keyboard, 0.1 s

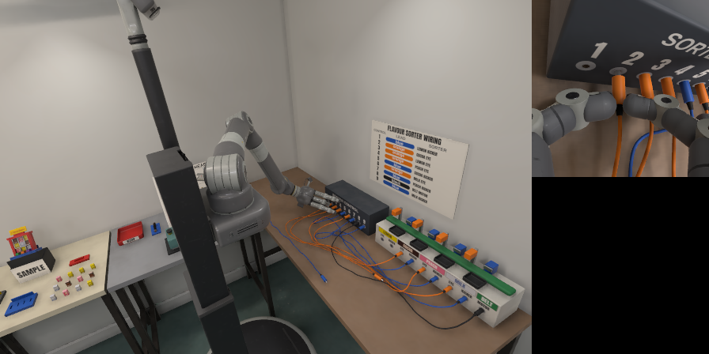R 213 839 1239, 84 54 -5, 25 -47 -85, 5, tips 0 -16 158, 30 95 176, 0 13 160, -30 94 176. Base. Camera 882, -6 45 89, 99 14 0

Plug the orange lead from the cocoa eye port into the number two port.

> i1 q2 l3 x5
